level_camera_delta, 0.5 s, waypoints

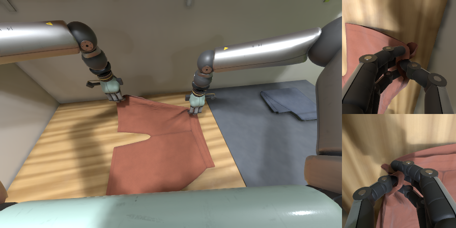R 126 510 419, -2 100 7, 12 7 -99, 3, tips 0 -10 144, 23 -3 143, 0 10 147, -23 -2 145. L -277 431 444, -3 99 16, -12 -17 98, 3, tips 0 11 143, 23 1 144, 0 -10 148, -23 0 146. Base. Head -3 52. Camera 574, 0 79 61, 100 0 0

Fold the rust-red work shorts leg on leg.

R502483489505500501497t500521489i500497498m500486494r500491495 L506458455511500501497t500482490i500506496m500515493r500510495 B500500500 E500500
